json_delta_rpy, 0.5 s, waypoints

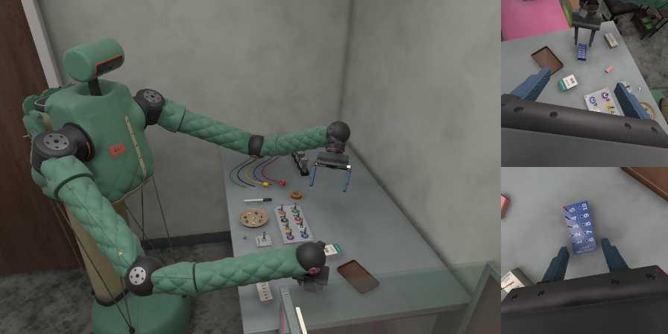R 976 -73 33, -6 35 -93, 98 18 0, 56. L 940 187 264, 8 -72 -69, -100 -8 -3, 110. Camera 1194 -897 988, -40 76 -51, 89 45 -3

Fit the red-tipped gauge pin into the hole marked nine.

{"right": {"position": {"x": -0.9, "y": 1.6, "z": -14.1}, "rotation": {"roll": 0.0, "pitch": -0.1, "yaw": -0.1}, "grip": 0.15}, "left": {"position": {"x": -0.3, "y": -0.1, "z": 0.4}}}
